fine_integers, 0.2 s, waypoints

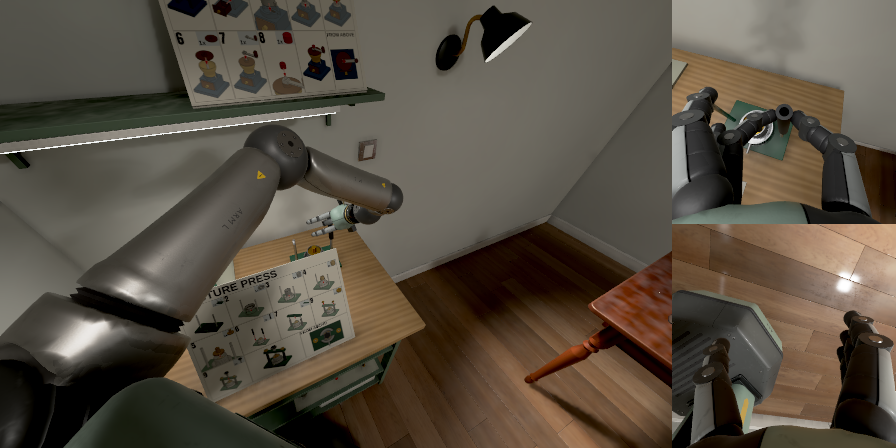R 67 -351 461, 9 -12 -99, -43 -90 7, 126, tips 0 -75 145, 23 74 147, 0 74 147, -23 74 147. L 708 262 1070, 43 63 -65, 82 -57 -1, 14, tips 0 17 145, 23 -79 144, 0 -15 147, -23 -80 144. Base. Head 20 41. Camera 133 28 1584, 71 26 -65, 35 -94 0
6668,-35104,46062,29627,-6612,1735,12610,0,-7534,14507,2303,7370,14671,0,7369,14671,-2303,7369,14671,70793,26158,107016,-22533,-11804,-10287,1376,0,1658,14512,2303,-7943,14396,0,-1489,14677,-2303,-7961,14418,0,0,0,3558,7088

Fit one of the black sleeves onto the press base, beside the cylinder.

6679,-35119,46051,29630,-6611,1732,12610,0,-7528,14510,2303,7360,14675,0,7360,14675,-2303,7360,14675,70829,26036,103829,-22541,-11795,-10298,0,0,1040,14294,2303,-7953,14388,0,-562,14354,-2303,-7971,14410,5,16,-3,3558,7088
